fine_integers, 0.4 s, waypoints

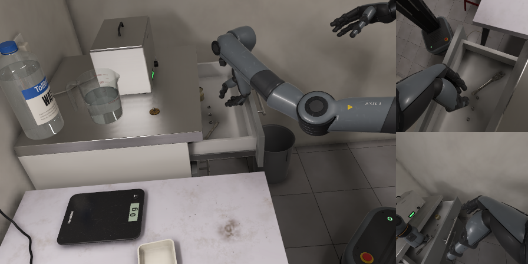R 461 -30 298, 46 70 -54, 75 -63 -18, 96, tips 17 -13 122, 29 106 124, 6 107 125, -18 107 121. L 701 273 105, 63 19 -76, 73 20 65, 15, tips 16 -30 123, 25 -61 125, 6 -63 124, -14 -64 121. Camera 66 1024 768, 56 -53 -63, -73 -68 -8
46104,-2959,29830,-21857,-8877,-10649,9600,1683,-1268,12194,2905,10594,12350,560,10698,12462,-1797,10677,12109,70056,27292,10509,15810,20802,7857,1534,1647,-3050,12349,2480,-6144,12505,560,-6323,12444,-1409,-6378,12066

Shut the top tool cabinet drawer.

46113,-2955,29822,-21865,-8873,-10656,9600,1682,-1267,12195,2905,10593,12351,560,10697,12462,-1797,10676,12109,67109,26000,12469,14304,21280,8831,60,1650,-3694,12350,2342,-5144,12487,560,-5489,12452,-1385,-5719,12069
